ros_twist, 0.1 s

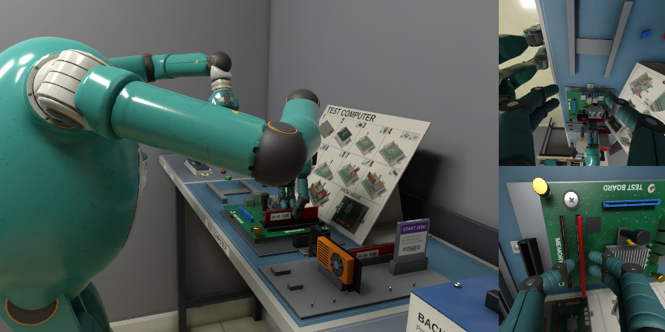R 463 -147 912, 0 10 -99, 0 99 10, 19, tips 0 -18 146, 12 18 147, -12 18 147. L 407 166 1013, 0 -38 -93, 100 0 0, 68, tips 0 43 145, 12 -42 147, -12 -42 147. Base. Camera 45 -966 1223, 35 91 -23, 94 -35 2

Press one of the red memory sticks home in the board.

right_twist: {linear: {x: 0.000, y: 0.000, z: 0.000}, angular: {x: 0.00, y: 0.00, z: 0.00}}
right_gripper: {position: 0.009}
right_thumb: {thumb_x: 0.000, thumb_y: 0.030, thumb_z: 0.000}
right_index: {index_x: 0.000, index_y: -0.024, index_z: 0.000}
right_middle: {middle_x: 0.000, middle_y: -0.024, middle_z: 0.000}
left_twist: {linear: {x: 0.000, y: 0.000, z: 0.000}, angular: {x: 0.00, y: 0.00, z: 0.00}}
left_gripper: {position: 0.068}
left_thumb: {thumb_x: 0.000, thumb_y: 0.000, thumb_z: 0.000}
left_index: {index_x: 0.000, index_y: 0.000, index_z: 0.000}
left_middle: {middle_x: 0.000, middle_y: 0.000, middle_z: 0.000}
cmd_vel: {linear: {x: 0.000, y: 0.000}, angular: {z: 0.00}}
